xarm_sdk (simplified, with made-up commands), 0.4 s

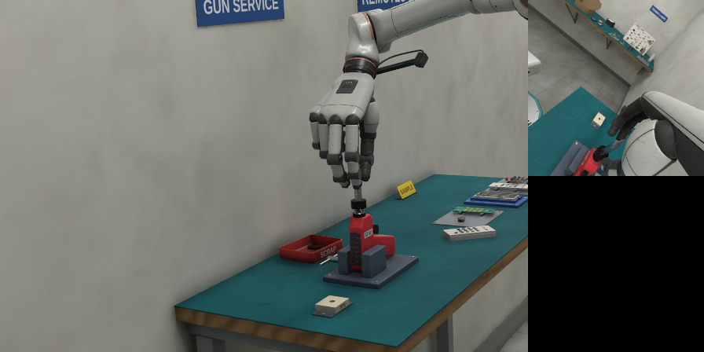R 583 -2 985, 0 0 -100, -12 99 0, 39, tips 22 35 177, 34 96 178, 9 95 178, -14 57 94, -30 56 84. Base. Camera -253 1314 1305, 62 -76 -20, -78 -62 -7
arm.set_servo_cartesian([583.4, -2.2, 985.2, -179.9, -0.3, -172.9])
arm.set_gripper_position(246)
arm.move_thumb(21.7, 35.3, 176.8)
arm.move_index(33.8, 96.4, 178.3)
arm.move_middle(9.0, 95.5, 177.9)
arm.move_ring(-14.0, 57.4, 93.9)
arm.move_little(-30.1, 55.7, 84.3)
base.move(0.0, 0.0, 0.0)

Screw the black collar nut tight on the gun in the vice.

arm.set_servo_cartesian([583.6, -2.3, 964.5, -179.9, -0.1, -162.9])
arm.set_gripper_position(210)
arm.move_thumb(21.6, 40.4, 176.2)
arm.move_index(33.8, 92.4, 177.7)
arm.move_middle(8.9, 92.9, 177.3)
arm.move_ring(-13.9, 57.2, 92.5)
arm.move_little(-30.4, 55.8, 83.8)
